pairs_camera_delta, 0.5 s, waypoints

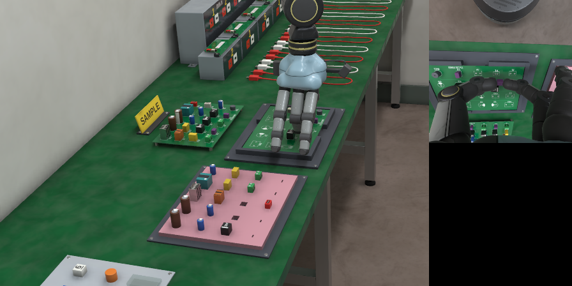R 198 -33 1579, 7 91 41, -36 41 -84, 10, tips 0 -19 157, 30 113 166, 0 14 160, -30 114 166. Camera 736, -9 -89 -45

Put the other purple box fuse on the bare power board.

position x=+5 y=+16 z=+16 rotation rx=+0.1 ry=+0.1 rz=+0.0 grip=-4 thumb thumb_x=+0 thumb_y=+2 thumb_z=-1 index index_x=+0 index_y=+0 index_z=+0 middle middle_x=+0 middle_y=-2 middle_z=-1 ring ring_x=+0 ring_y=+0 ring_z=+0
